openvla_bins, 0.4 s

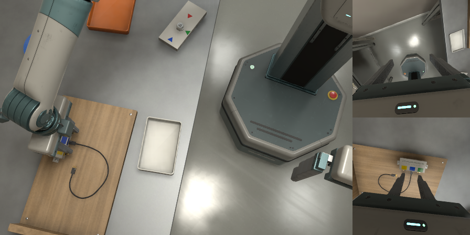R -276 58 884, 0 29 96, 21 -93 28, 45. L 285 127 611, 0 29 96, -93 -35 11, 128. Camera 1781, 0 -29 -96

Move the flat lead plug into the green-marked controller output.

129 129 133 128 128 128 40 128 128 128 128 128 128 255
